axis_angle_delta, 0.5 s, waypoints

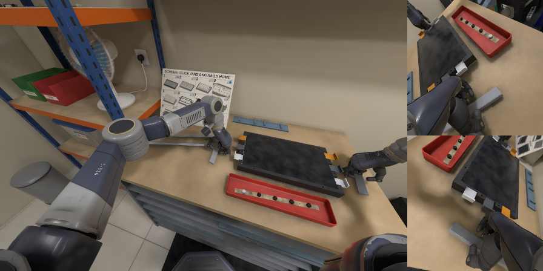R 376 -637 16, -18 -29 -94, 49 80 -34, 18, tips 17 24 106, 17 70 107, 6 44 74, -10 40 66, -21 39 60. L 540 -78 19, 12 31 -94, 34 88 34, 18, tips 17 -24 107, 17 -70 108, 6 -44 74, -10 -40 66, -21 -39 60. Base. Camera 117 -6 515, 73 -2 -68, -3 -100 0

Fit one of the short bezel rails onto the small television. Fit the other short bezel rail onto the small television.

right position: -0.2 -0.4 -1.2; rotation: 0.74 -0.58 0.34 0.9; gripper: 1.8; thumb: 0.0 0.0 0.0; index: 0.0 0.0 0.0; middle: 0.0 0.0 0.0; ring: -0.1 0.0 0.0; little: 0.0 0.0 -0.1
left position: 0.2 0.6 -1.4; gripper: 1.8; thumb: 0.0 0.0 0.0; index: -0.1 0.0 0.0; middle: 0.0 0.0 0.0; ring: 0.1 0.0 0.0; little: 0.0 0.0 0.0
base: 0.0 0.0 0.0
